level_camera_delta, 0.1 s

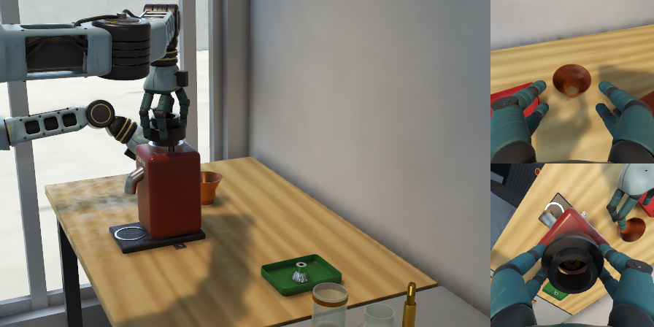R -164 398 1383, 0 100 0, 37 0 93, 68, tips 19 -42 131, 19 43 131, -19 43 131, -19 -42 131. L -156 539 1560, 81 57 10, 13 0 -99, 71, tips 18 44 131, 19 -44 131, -19 -43 131, -19 44 131. Base. Camera 642, 0 33 95, 100 -1 0

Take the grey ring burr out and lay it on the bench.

R502467496500502500485t499528494i500458489m500457489r500542489 L495486498500501500501t500500500i500500500m500500500r500500500 B500500500
